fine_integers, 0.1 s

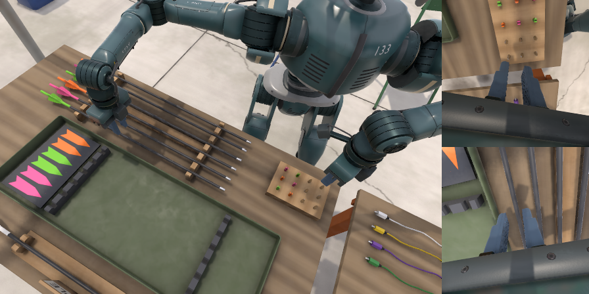R 296 -579 883, 0 1 -100, -95 30 0, 22. L 378 16 979, 0 0 -100, -78 63 0, 20. Base. Camera 664 -260 1517, -50 -1 -87, -17 98 9
29625,-57927,88329,-18520,25303,33,2182,37784,1646,97857,-13593,28305,-4,2032,0,0,0

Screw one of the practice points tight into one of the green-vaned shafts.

29622,-57931,88325,-18515,25303,38,2182,38095,1152,96857,-17057,26363,0,2032,15,5,-2
